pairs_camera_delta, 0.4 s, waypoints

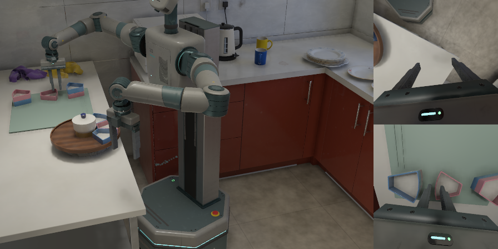R -732 -207 2565, 0 88 48, -97 11 -20, 28. L -235 100 1754, 0 88 48, 79 29 -54, 104. Base. Camera 1104, 0 -88 -48

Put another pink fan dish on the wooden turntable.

R: position x=+0 y=+1 z=-2 rotation rx=+0.0 ry=-0.1 rz=+0.0 | L: position x=+0 y=+0 z=+0 | base forward=+0 left=+0 turn_left=+0.0
